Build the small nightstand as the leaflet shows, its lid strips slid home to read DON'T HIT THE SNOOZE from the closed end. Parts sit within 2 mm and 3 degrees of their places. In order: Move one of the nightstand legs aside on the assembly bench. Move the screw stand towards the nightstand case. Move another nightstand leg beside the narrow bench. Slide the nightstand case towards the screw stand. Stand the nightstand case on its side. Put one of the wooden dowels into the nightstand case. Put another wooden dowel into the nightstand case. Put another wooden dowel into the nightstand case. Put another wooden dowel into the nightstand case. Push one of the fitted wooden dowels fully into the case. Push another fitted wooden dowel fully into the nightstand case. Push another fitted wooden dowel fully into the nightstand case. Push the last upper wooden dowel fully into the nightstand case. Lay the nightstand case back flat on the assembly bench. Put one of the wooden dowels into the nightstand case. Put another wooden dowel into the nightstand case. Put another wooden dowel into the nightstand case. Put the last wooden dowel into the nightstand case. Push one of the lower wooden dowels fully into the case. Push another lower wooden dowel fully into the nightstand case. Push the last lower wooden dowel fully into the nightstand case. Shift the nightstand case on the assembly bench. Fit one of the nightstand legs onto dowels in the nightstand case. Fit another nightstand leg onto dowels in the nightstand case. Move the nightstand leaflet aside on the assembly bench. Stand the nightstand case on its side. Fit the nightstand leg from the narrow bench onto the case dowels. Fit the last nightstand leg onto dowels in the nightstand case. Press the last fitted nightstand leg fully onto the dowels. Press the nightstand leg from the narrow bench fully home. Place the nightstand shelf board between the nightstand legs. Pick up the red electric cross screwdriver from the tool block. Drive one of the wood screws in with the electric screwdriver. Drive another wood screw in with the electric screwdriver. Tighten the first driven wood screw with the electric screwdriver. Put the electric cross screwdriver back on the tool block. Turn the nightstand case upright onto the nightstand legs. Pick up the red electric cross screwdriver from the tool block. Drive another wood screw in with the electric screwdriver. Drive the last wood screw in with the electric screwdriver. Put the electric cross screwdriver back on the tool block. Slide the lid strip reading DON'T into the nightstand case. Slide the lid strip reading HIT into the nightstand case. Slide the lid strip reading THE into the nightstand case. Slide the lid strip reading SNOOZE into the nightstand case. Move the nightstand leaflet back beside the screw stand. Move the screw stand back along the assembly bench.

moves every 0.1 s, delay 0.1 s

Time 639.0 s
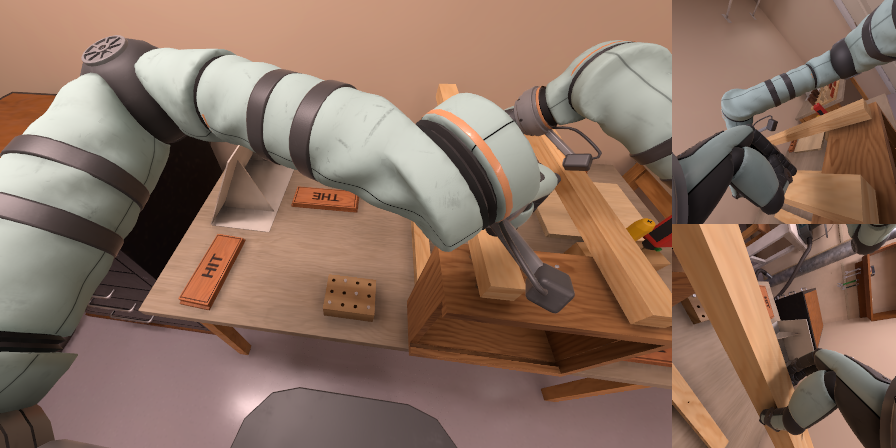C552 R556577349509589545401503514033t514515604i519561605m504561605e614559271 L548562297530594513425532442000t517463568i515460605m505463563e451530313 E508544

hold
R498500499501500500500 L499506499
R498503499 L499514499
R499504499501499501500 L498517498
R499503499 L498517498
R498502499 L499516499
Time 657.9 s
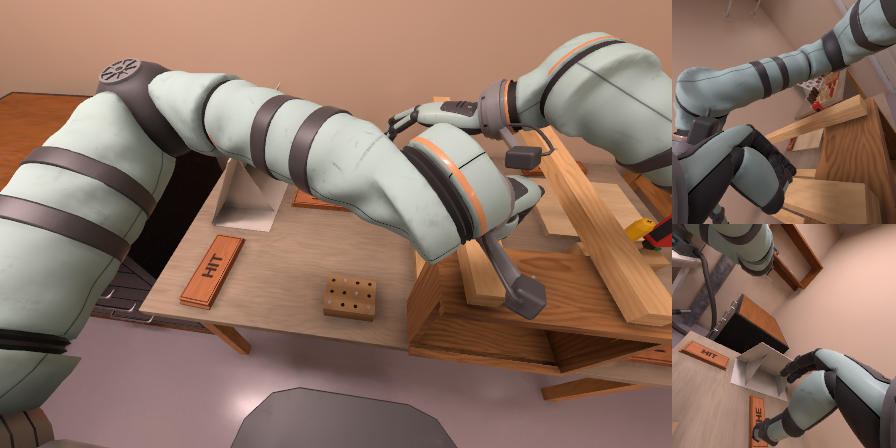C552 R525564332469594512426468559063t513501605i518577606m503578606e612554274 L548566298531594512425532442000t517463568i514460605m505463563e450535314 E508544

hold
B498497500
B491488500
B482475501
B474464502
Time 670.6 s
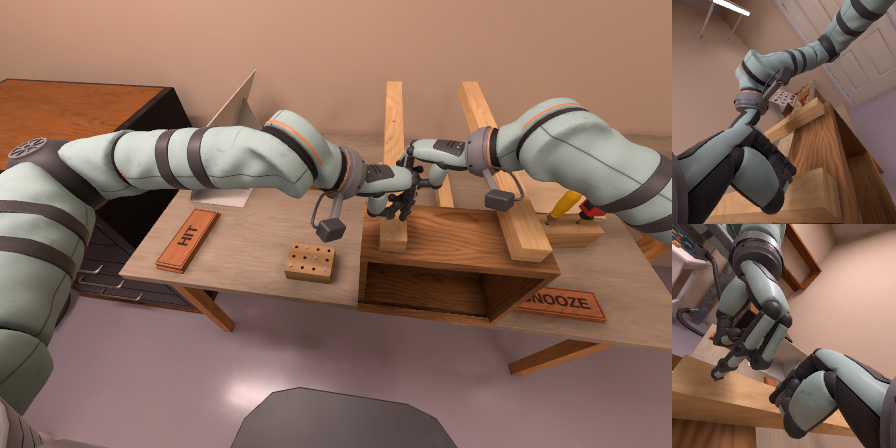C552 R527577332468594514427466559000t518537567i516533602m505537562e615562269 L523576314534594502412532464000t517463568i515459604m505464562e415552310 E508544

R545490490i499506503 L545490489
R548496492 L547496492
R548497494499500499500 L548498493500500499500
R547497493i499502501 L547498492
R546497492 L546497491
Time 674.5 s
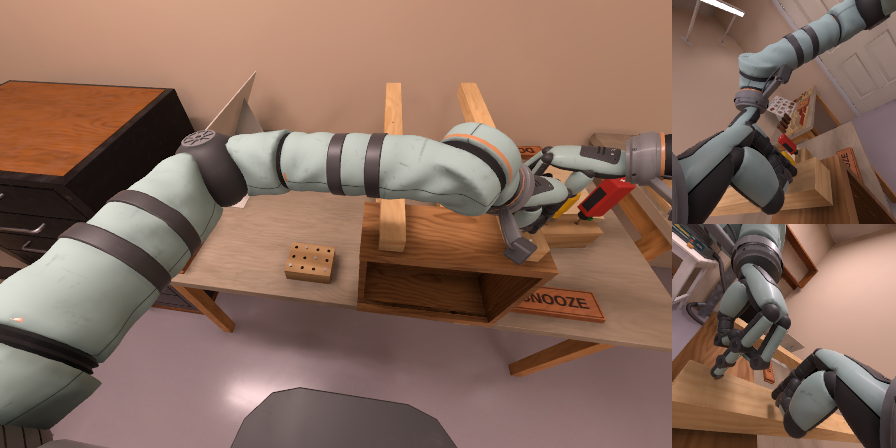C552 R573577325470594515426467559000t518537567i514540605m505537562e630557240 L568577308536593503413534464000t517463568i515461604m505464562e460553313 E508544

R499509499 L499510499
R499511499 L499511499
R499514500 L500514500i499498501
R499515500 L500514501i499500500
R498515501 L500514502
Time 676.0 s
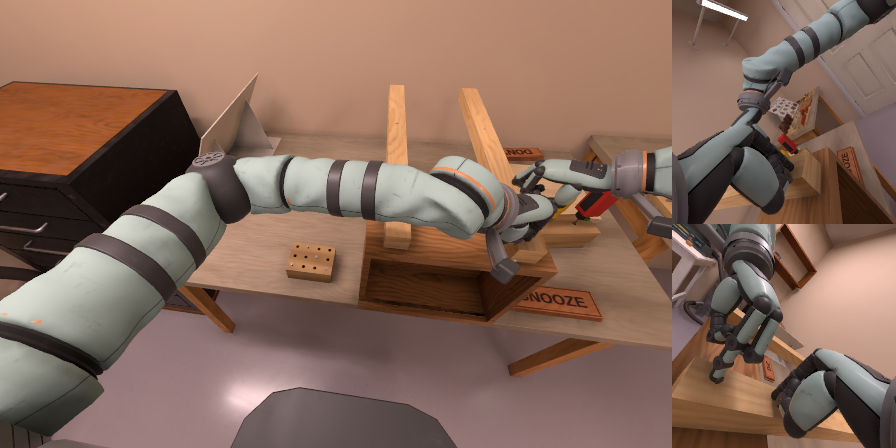C551 R574583327469594517427466559000t518537567i515539604m505537562e630562242 L569583308539592506415538464000t517463568i513452607m505464562e460561315 E508544

Ri500503501 Li502514496
Ri499504501 L501516506i503515495
Ri500503501 Li503516494
Li503516494
Ri500503501 Li502517493
Li502518493
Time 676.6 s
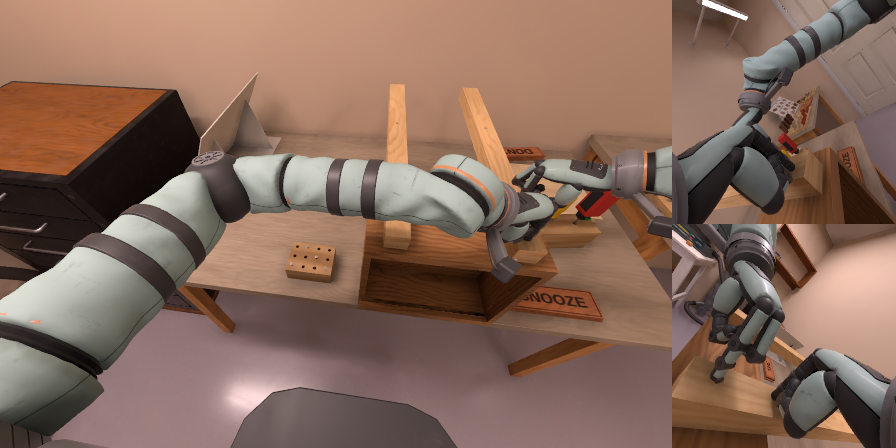C551 R574583327469594516427466559000t518537567i515539604m505537562e630562242 L568583309539592506415538463000t517463568i515453607m505464562e460561315 E508544

L501517503i502521491
R496514501 L501513504
R496507501 L500507505
R496494501i500503501 L499494504i504521491
R496477500 L497478503i504521491
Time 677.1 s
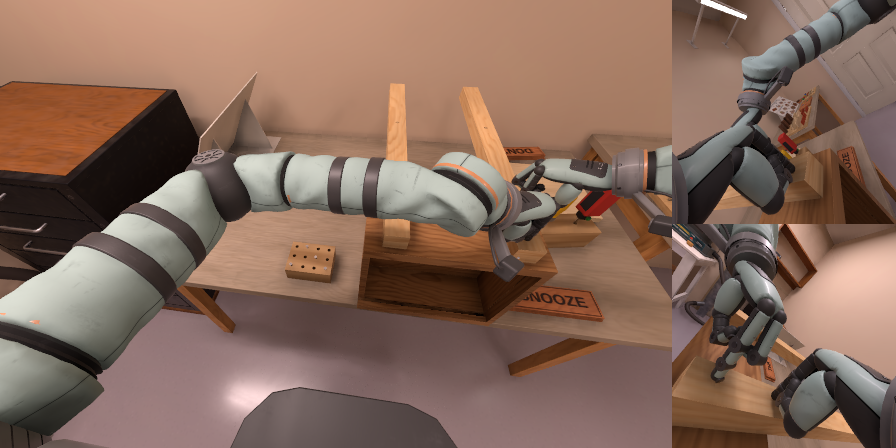C552 R574582326469594516426466559000t518537567i515539604m505537562e630561241 L569583308538592505415537463000t517463568i514456606m505464562e460560314 E508544

R496458499i499504501 L497459499i502508496
R498448495i499501500 L498448495i499497501
R499450495 L499450495i499495502
R500459497 L499459497
R500474500i500501500 L499474500i499494503
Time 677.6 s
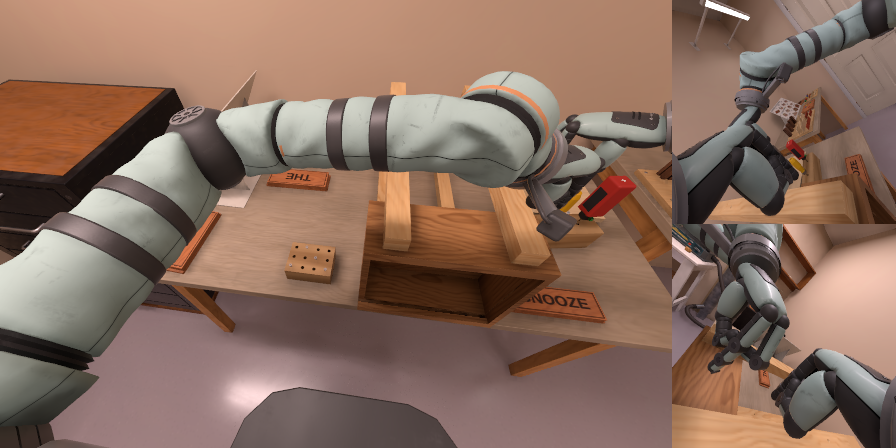C552 R573562325470594515426468559000t518537567i515539604m505537562e630550242 L568562307536593505414535463000t517463568i516466602m505464562e461544313 E508544

R499489501 L499489502
Ri500501500
Ri500501500
Ri500501500
Ri499503501
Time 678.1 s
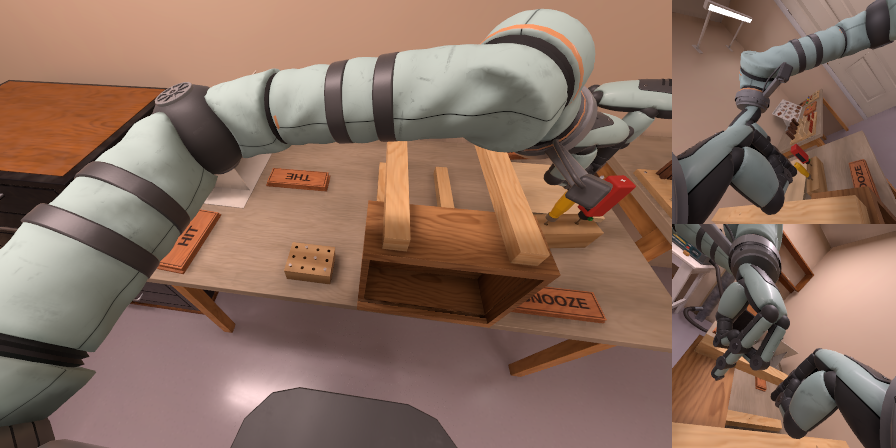C552 R573556325470594514426467559000t518537567i515538604m505537562e629548243 L568556307536593505414535463000t517463568i515461604m505464562e461540312 E508544

hold
R499501499i500501501 L498500499
Ri500501500
Ri500501500 L499500499
hold
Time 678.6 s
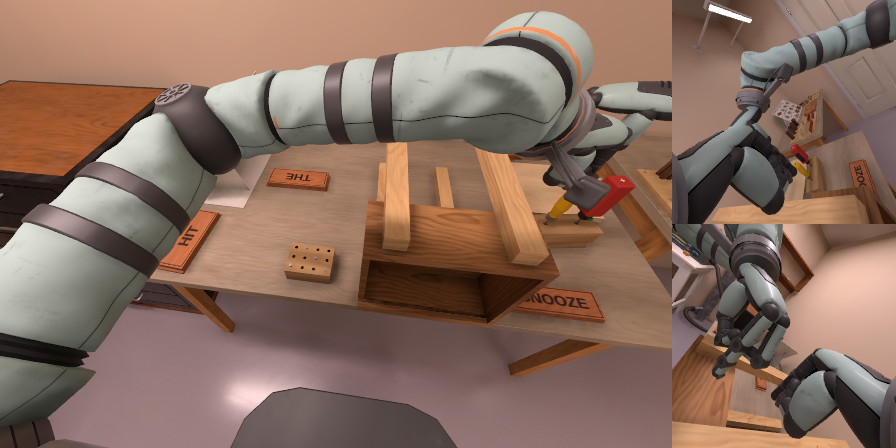C552 R573556325470594515426467559000t518537567i515539604m505537562e629548243 L568556307536593505414535463000t517463568i515461604m505464562e461540313 E508544

Ri500499500
hold
Ri500499500 B501497500
Ri500501500 B502492500
B503486500
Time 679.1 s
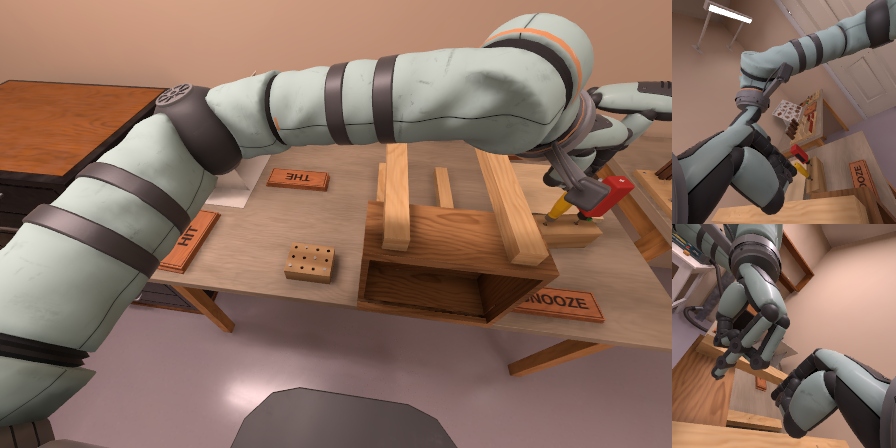C552 R573556325470594515426468559000t518537567i515539604m505537562e630548243 L568556307537593505414536463000t517463568i515461604m505464562e462540313 E508544

B504480500
B506474499
Ri500501501 B508469499
B509464500
B510459500
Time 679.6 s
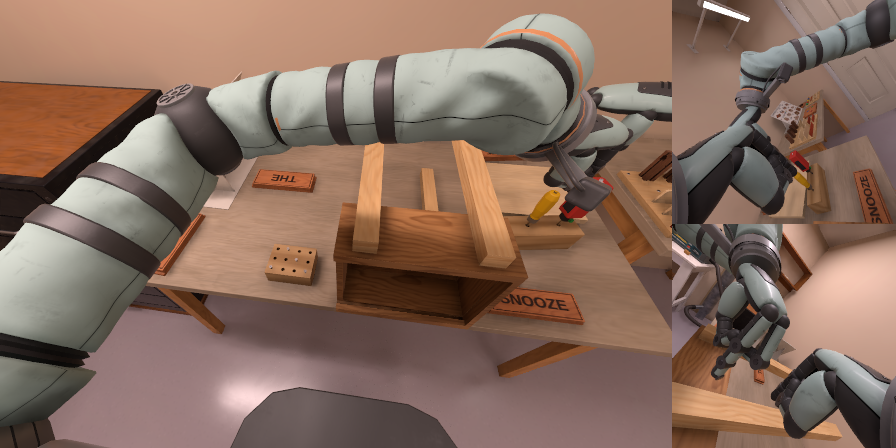C552 R573556325470594515426467559000t518537567i515539604m505537562e628548243 L568556307536593505414535463000t517463568i515461604m505464562e460540313 E508544

Ri499501500 B511455499
B512450499
B512446500
B513442500
B515440499
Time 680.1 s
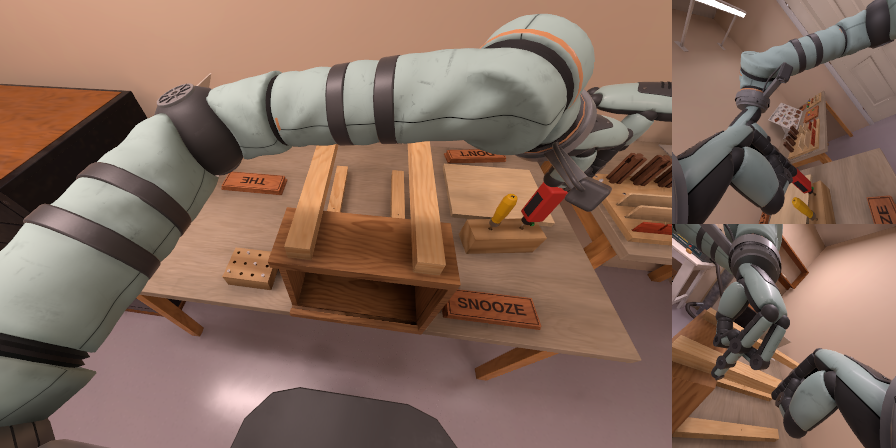C552 R573556325470594515426468559000t518537567i515540604m505537562e627548243 L568556307536593505414535463000t517463568i515461604m505464562e459540312 E508544

B516437499
B516434499
B516432499
B516431499
B517430499
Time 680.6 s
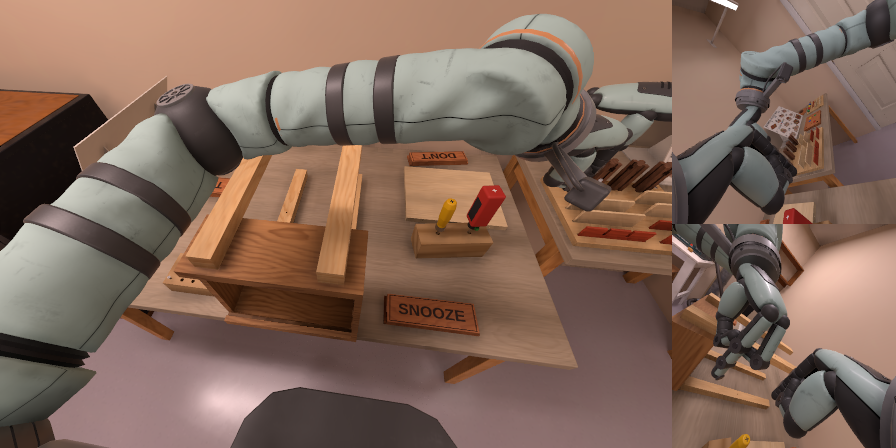C552 R573556325470594514426467559000t518537567i515540604m505537562e626548243 L568556307536593504414535463000t517463568i515461604m505464562e458540312 E508544

B517429499
B517429499
B517430500
B517430500
B516432499
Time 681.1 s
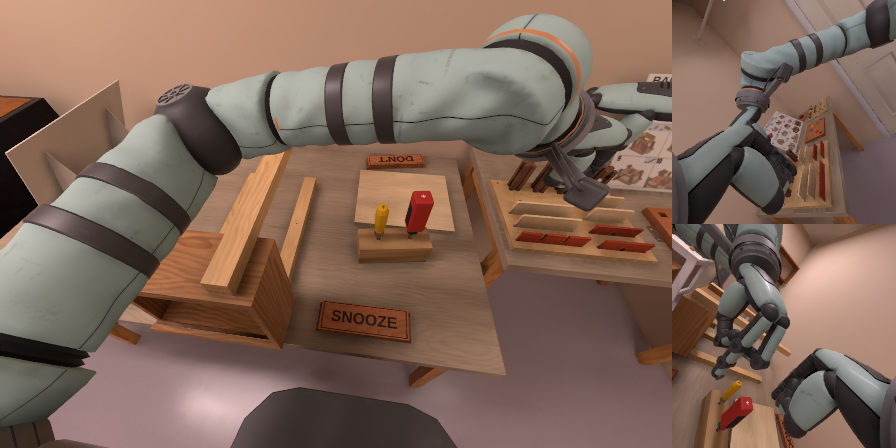C552 R573556325470594515426467559000t518537567i515540604m505537562e625548243 L568556307536593505414535463000t517463568i515461604m505464562e457540312 E508544

B515434499
B515437499
B515439499
B514442499
B513446500
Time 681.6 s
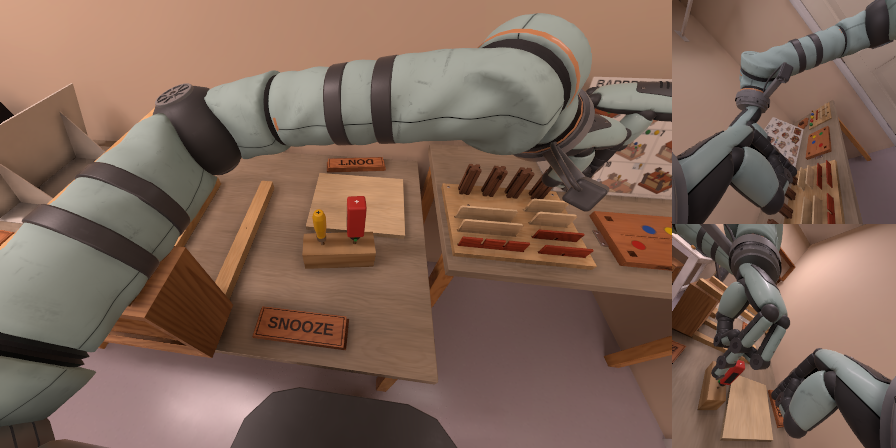C552 R573556325470594515426467559000t518537567i515540604m505537562e626548243 L568556307536593505414535463000t517463568i515461604m505464562e457540313 E508544

B512450500
B511454499
B510459499
B508464500
B507469500
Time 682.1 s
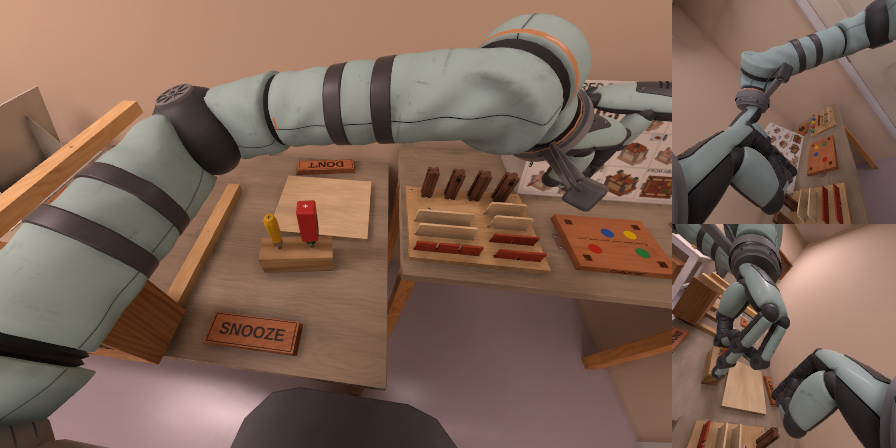C552 R572556325470594515426467559000t518537567i515540604m505537562e628548243 L568556307536593505414535463000t517463568i515461604m505464562e460540313 E508544

B506475500
B505480499
B504485499
B502491500
hold
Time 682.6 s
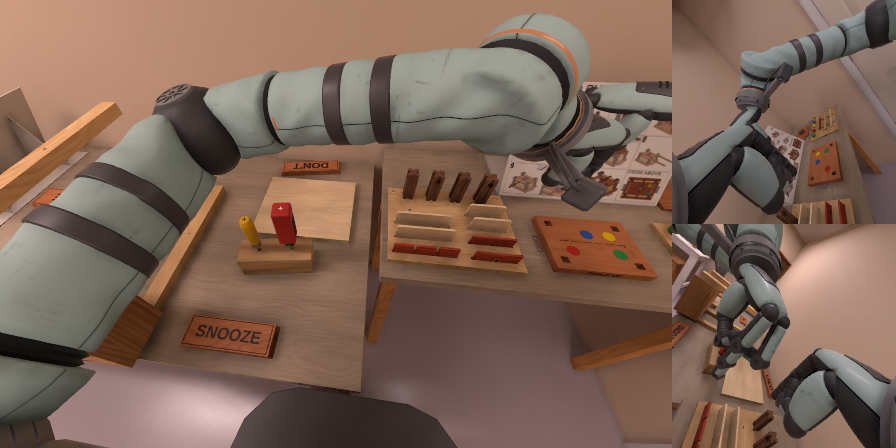C552 R572556325470594515426467559000t518537567i515540604m505537562e628548243 L568556307536593505414535463000t517463568i515461604m505464562e459540313 E508544

hold
hold
hold
hold
hold
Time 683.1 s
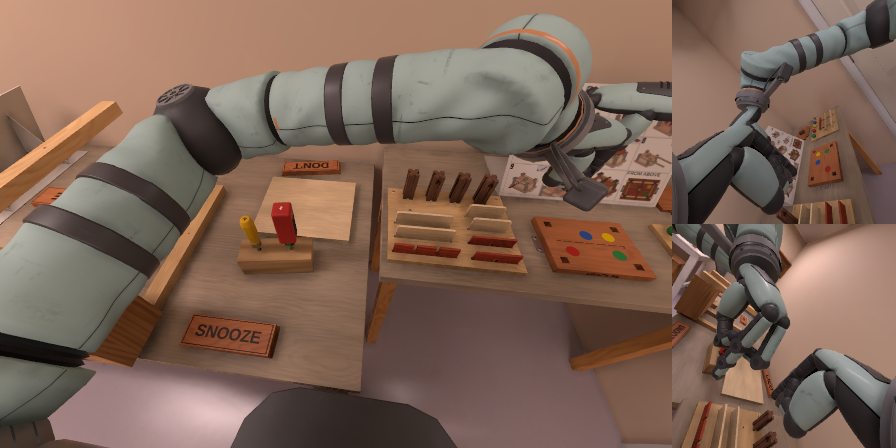C552 R573556325470594515426468559000t518537567i515540604m505537562e630548243 L568556307536593505414535463000t517463568i515461604m505464562e461540313 E508544

Lt500500502i499495501
Lt499502515i498483504
Lt497517532i497465503
Lt496541533i499457499
Lt497544520i500466496
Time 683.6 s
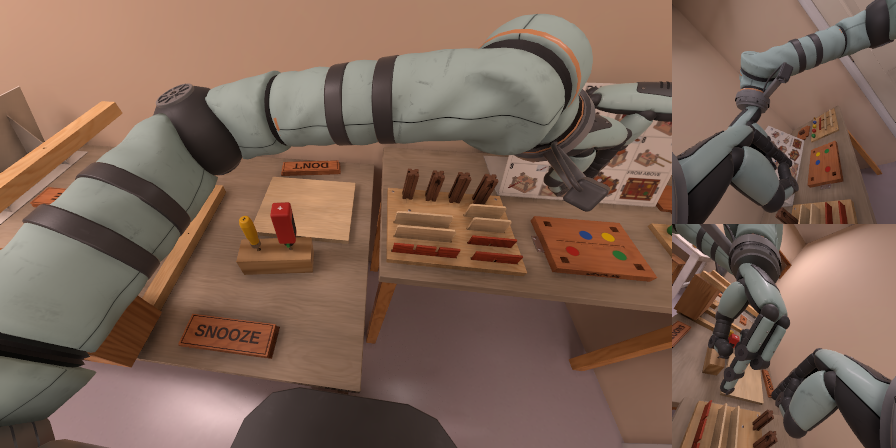C552 R573556325470594515426467559000t518537567i515540604m505537562e629548243 L568556307536593505414535463007t515470592i512438608m505464562e461540313 E508544

Lt498530505
Lt499514498
hold
hold
Ri500499500
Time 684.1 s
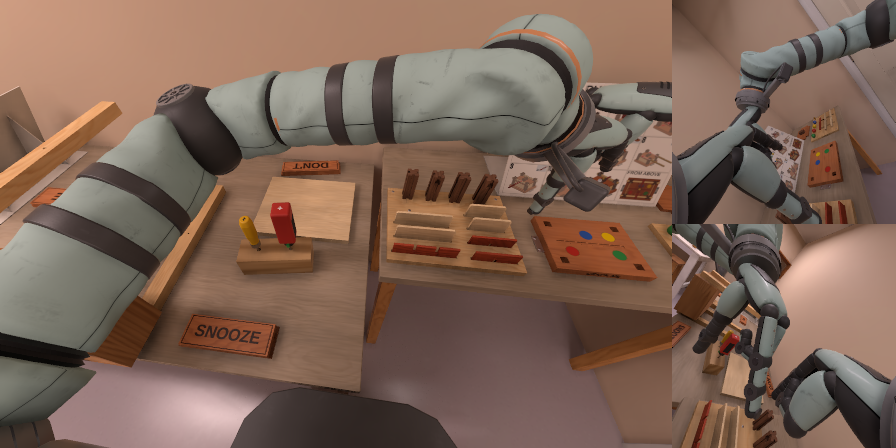C552 R573556325470594515426467559000t518537567i515540604m505537562e629548243 L568556307536593505414535463059t513510604i513413604m505464562e461540313 E508544

Rt500500503i500502501
Rt499497517i498515503
Rt497482533i498533503
Rt496462532i499542499
Rt497459519i500535496
Rt498469505
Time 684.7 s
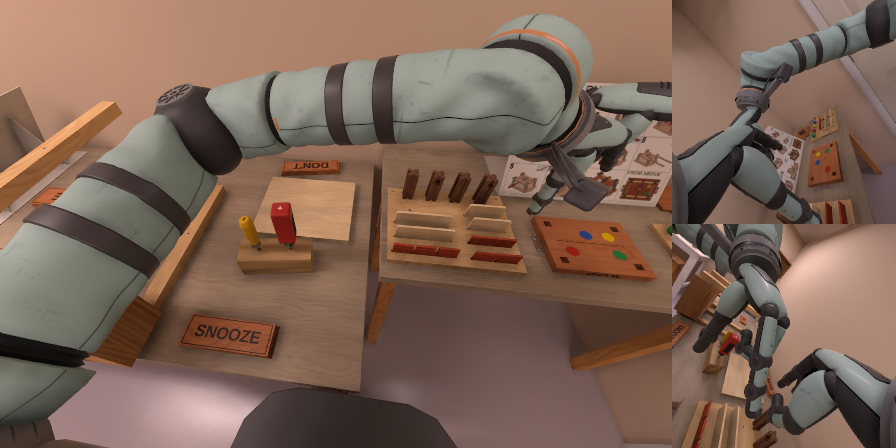C552 R573556325470594515426467559018t515522599i512569608m505537562e629548243 L568556307536593505414535463060t513510603i513413604m505464562e461540313 E508544

Rt499484498i500510497
hold
hold
hold
hold
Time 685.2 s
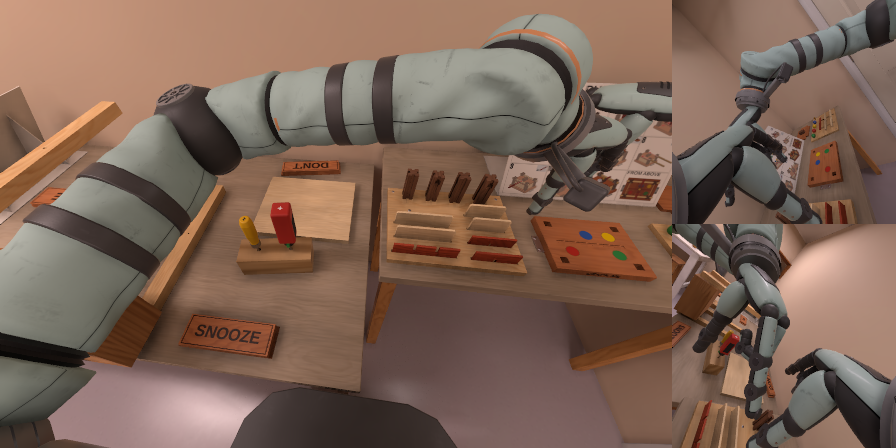C552 R573556325470594515426467559058t513490603i513587605m505537562e629548243 L568556307536593505414535463060t513510603i513413604m505464562e461540313 E508544

hold
hold
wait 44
L499499492502498505500
L498500485505497511500
L496500482507496514500
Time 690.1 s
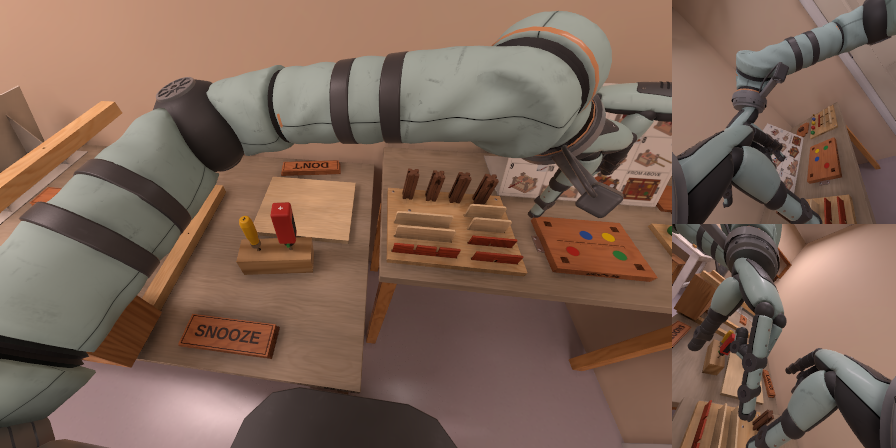C552 R573556325470594514426468559060t513490603i513588604m505537562e629548243 L568557305531595507413531462060t513510603i513413604m505464562e462538312 E508544

R499498498 L493501482507494515500
L487501484507493516500
L481501488507493516500
L474501493507492515500
L466502497507490515500
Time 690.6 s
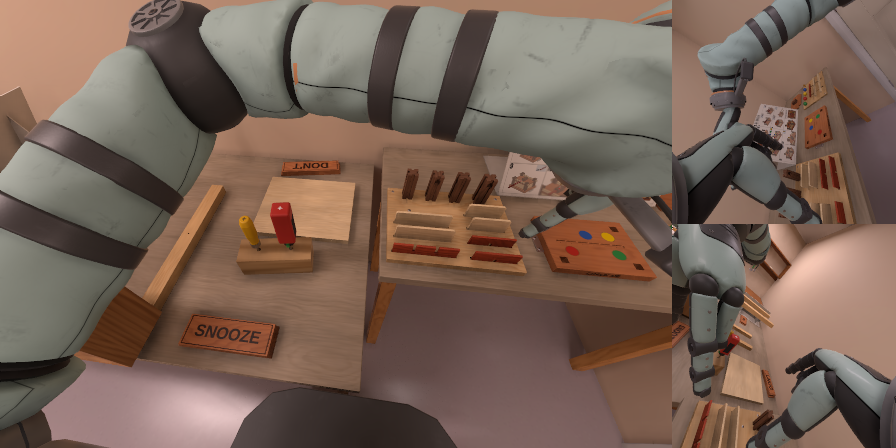C552 R573556325470594515426467559060t513490603i513588604m505537562e629548243 L559559299499597524412510453060t513510603i513413604m505464562e469519305 E508544

L458502501507489514500
L452503506506489512500
L449504511505489510500
L448504514504490508500
L448505516503490505500
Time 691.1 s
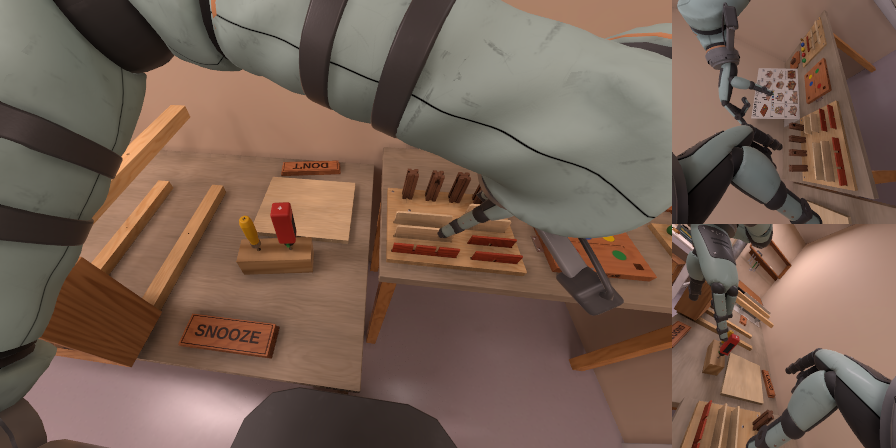C552 R573556325470594515426467559060t513490603i513588604m505537562e629548243 L536561303476592531421500438060t513510603i513413604m505464562e461509303 E508544

L449506518502490504500e464497505
L449507519501491503500e461502506
L450508520501491501500e459505505
L450509521501491500500e456508504
L450510521500491499500e453513503
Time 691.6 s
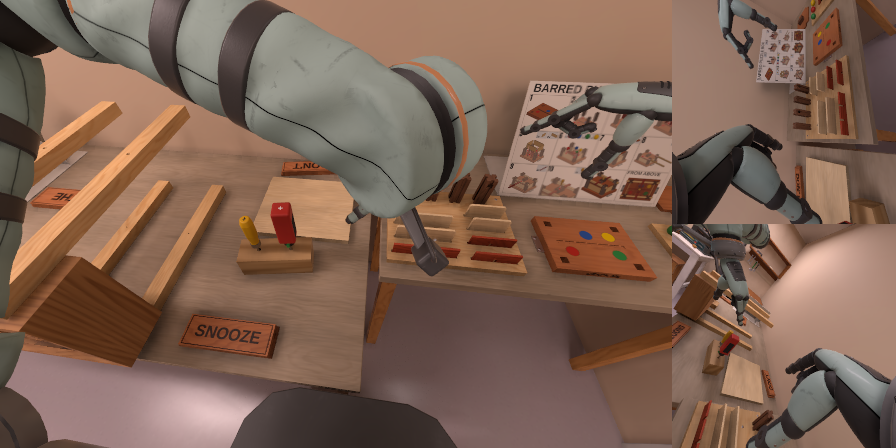C552 R573556325470594515426467559060t513490603i513588604m505537562e629548243 L508565313467590529433499426060t513510603i513413604m505464562e440507305 E508544

L450511522499491498500
L451513523499491497500
L452514524498491497500
L453515524498492496500
L454517524498492495500
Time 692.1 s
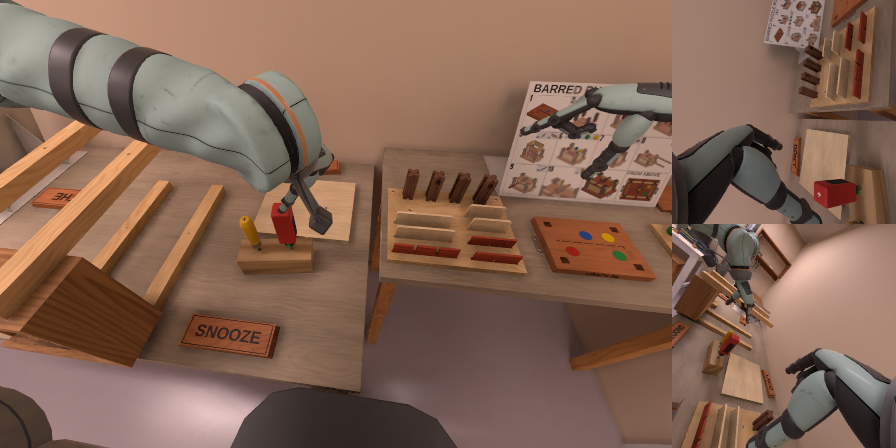C552 R573556325470594515426467559060t513490603i513588604m505537562e630548243 L482573326467592521446501416060t513510603i513413604m505464562e413516304 E508544

L455518524497491494500
L456520525496491494500
L457522525496491493500
L458524525496491492500
L459527525495491491500
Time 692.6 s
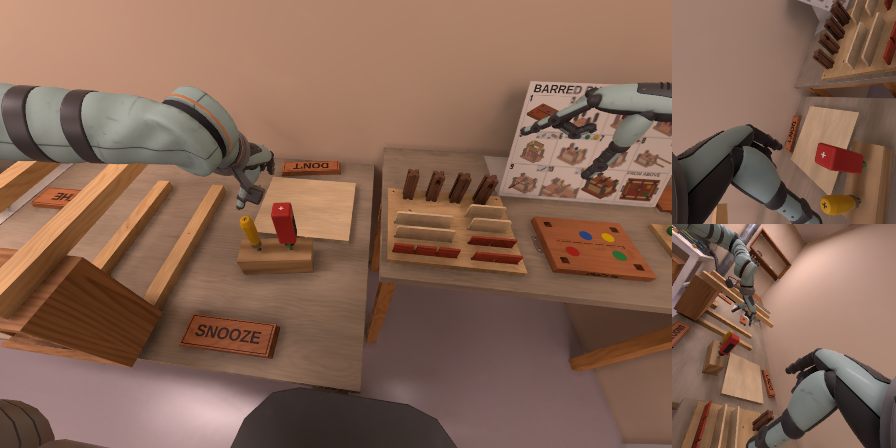C552 R573556325470594515426467559060t513490603i513588604m505537562e630548243 L459585340477597510461500408060t513510603i513413604m505464562e391528294 E508544

L461530524494491490500
L463532524493491490500
L466535524492491490500
L469537523492490489500
L473540521491490488500
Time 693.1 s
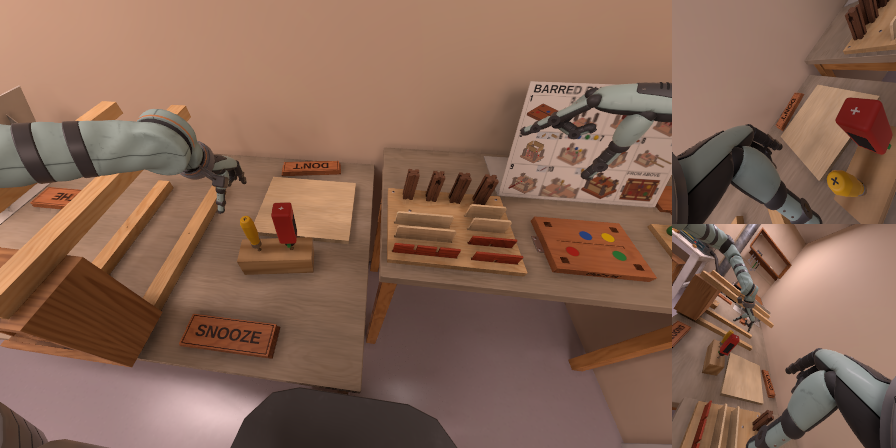C552 R573556325470594515426467559060t513490603i513588604m505537562e630548243 L439604354495600493477492403060t513510603i513413604m505464562e382537287 E508544

L476543519490490488500
L480544518490491488500
L485545517489491488500
L490547514489491488500
L493546512489492489500
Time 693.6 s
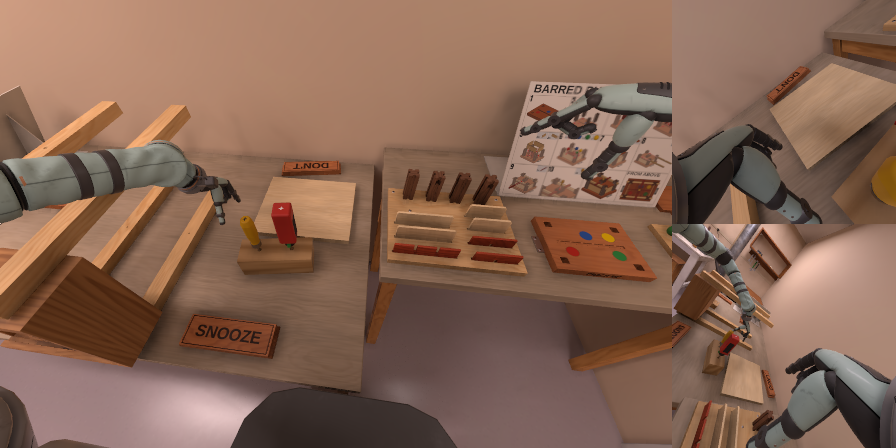C552 R573556325470594515426468559060t513490603i513588604m505537562e630548243 L428628364520594474491475403060t513510603i513413604m505464562e384550291 E508544

L497540509490494491500
L500531505493495493500
L502516502496497496500
hold
hold
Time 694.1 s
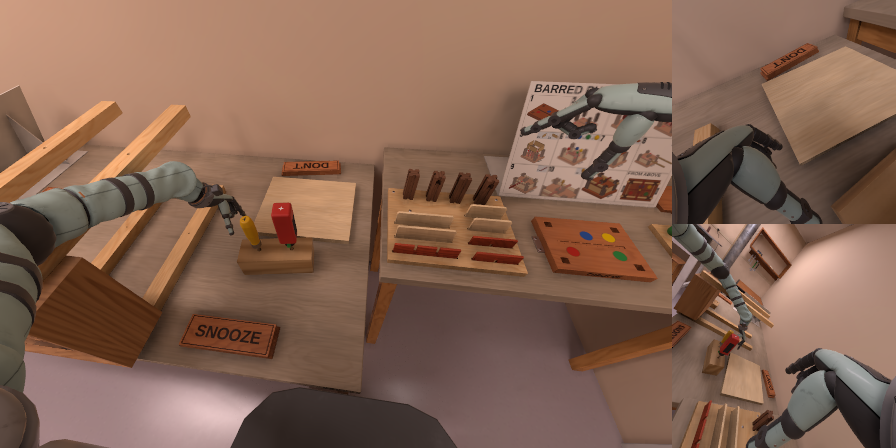C552 R573556325470594515426468559060t513490603i513588604m505537562e630548243 L427645367535586464496463407060t513510603i513413604m505464562e393566297 E508544

hold
hold
L500499499
L501499500
L501498500e503498503
hold
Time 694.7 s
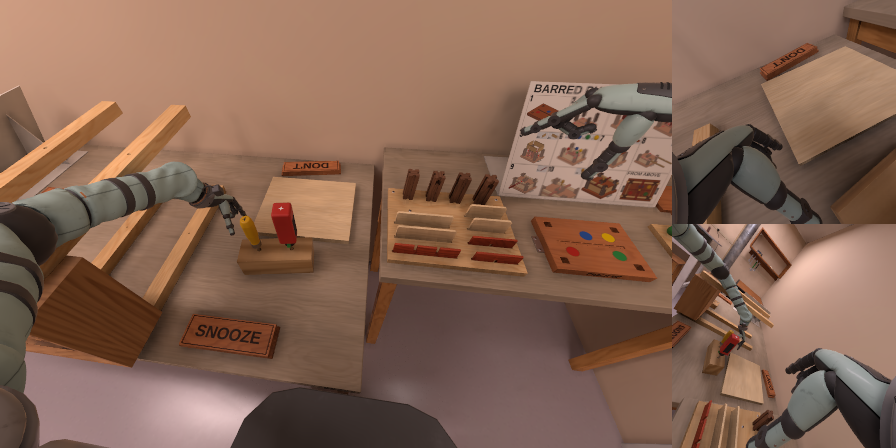C552 R573556325470594514426468559060t513490603i513588604m505537562e630548243 L427645367535587464496463407060t513510603i513413604m505464562e393566297 E508544

hold
L500498499
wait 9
L500498498
hold
L500498499
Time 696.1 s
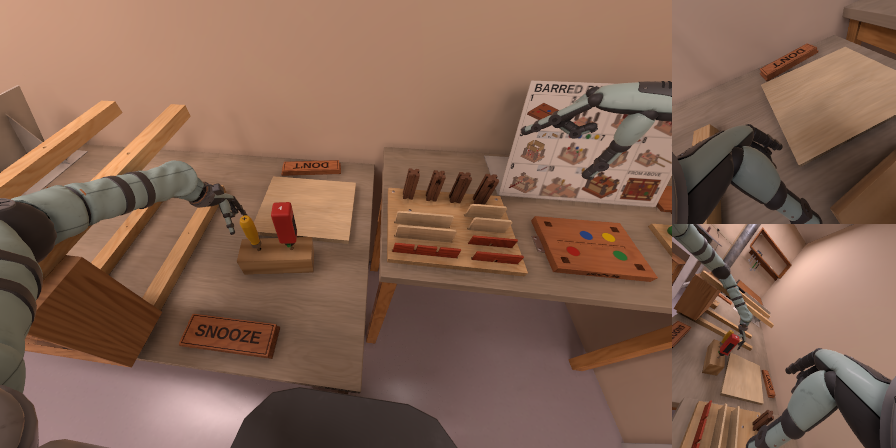C552 R573556325470594514426468559060t513490603i513588604m505537562e630548243 L428644367535587464496463407060t513510603i513413604m505464562e393565297 E508544

hold
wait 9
R487506505498504498500
R474515511495508496500
R465522514494511495500
R462527516493513496500
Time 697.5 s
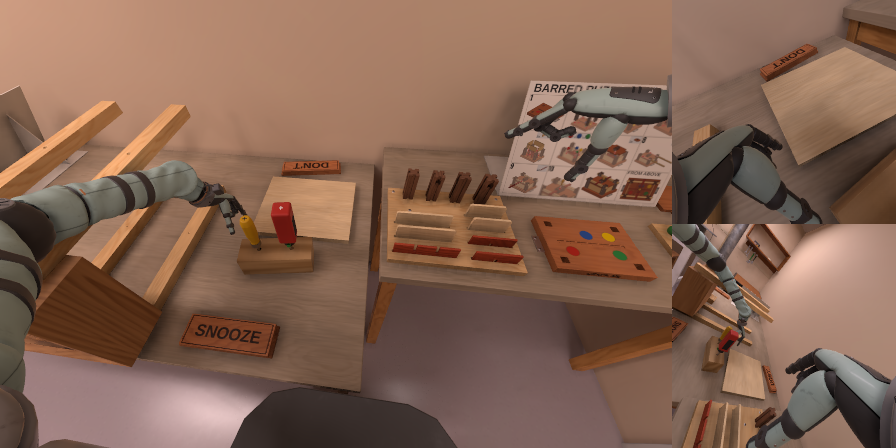C552 R568560327474596512429472564060t513490603i513588604m505537562e628548247 L427644367535587464496463407060t513510603i513413604m505464562e393565298 E508544

R463530516493515497500
R464532514492515497500
R466534513492515498500
R468536514493515500500
R469537514492516501500
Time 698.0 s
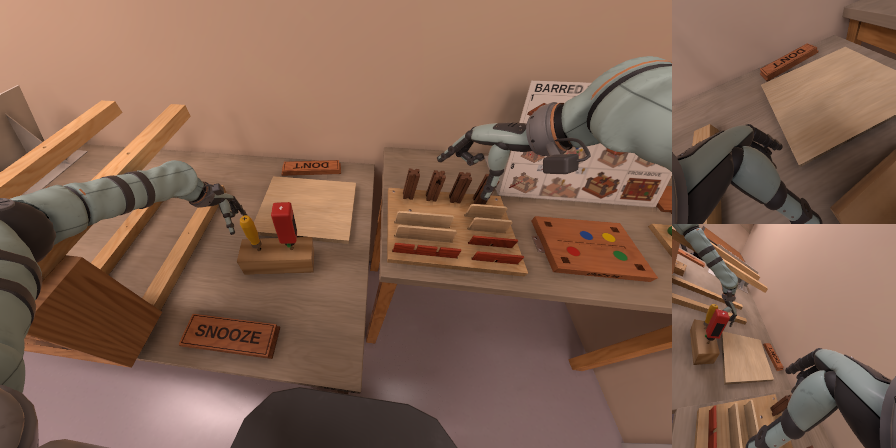C552 R549577336482598503447488584060t513490603i513588604m505537562e621551264 L428644367535587464496463407060t513510603i513413604m505464562e393565297 E508544

R471538513492516501500
R472539513492515501500
R472540513492515502500
R473541513491515503500
R474541512491515503500
